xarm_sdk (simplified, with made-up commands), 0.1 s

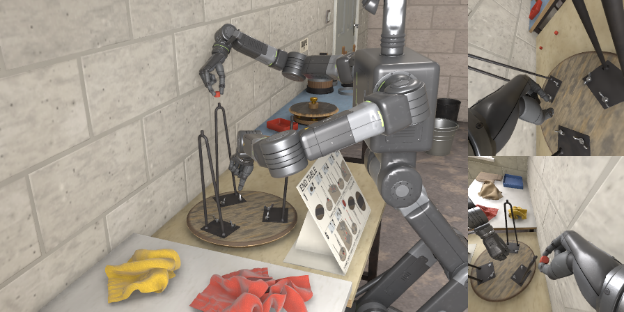R 520 -276 414, -23 30 -93, 80 59 0, 6, tips 15 33 124, 16 63 126, 7 45 63, -10 43 56, -22 42 50. L 441 -80 141, 27 -1 -96, 3 100 -1, 7, tips 15 -31 124, 15 -62 125, 6 -43 75, -10 -40 66, -21 -39 59. Base. Camera 381 1360 818, 5 -93 -37, -100 -4 -4
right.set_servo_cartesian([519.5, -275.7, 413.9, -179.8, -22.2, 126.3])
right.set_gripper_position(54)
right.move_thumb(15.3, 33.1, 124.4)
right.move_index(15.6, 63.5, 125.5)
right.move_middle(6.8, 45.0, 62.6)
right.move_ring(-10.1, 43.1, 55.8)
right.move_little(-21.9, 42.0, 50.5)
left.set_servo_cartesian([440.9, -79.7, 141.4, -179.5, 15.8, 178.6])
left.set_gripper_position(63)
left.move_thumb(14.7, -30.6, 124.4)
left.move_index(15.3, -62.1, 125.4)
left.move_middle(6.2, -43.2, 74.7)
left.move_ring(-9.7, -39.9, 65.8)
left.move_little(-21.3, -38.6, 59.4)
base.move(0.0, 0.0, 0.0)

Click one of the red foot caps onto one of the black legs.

right.set_servo_cartesian([526.2, -267.0, 410.2, -180.1, -21.9, 127.6])
right.set_gripper_position(0)
right.move_thumb(16.5, 44.0, 121.2)
right.move_index(17.1, 52.1, 122.4)
right.move_middle(6.7, 44.5, 63.0)
right.move_ring(-10.2, 42.7, 55.9)
right.move_little(-21.4, 41.5, 50.8)
left.set_servo_cartesian([440.6, -80.2, 141.5, -179.5, 15.9, 178.6])
left.set_gripper_position(66)
left.move_thumb(14.7, -30.4, 124.4)
left.move_index(14.9, -62.8, 125.5)
left.move_middle(6.1, -43.1, 74.7)
left.move_ring(-10.2, -40.0, 65.9)
left.move_little(-21.0, -38.5, 59.5)
base.move(0.1, 0.0, 0.0)
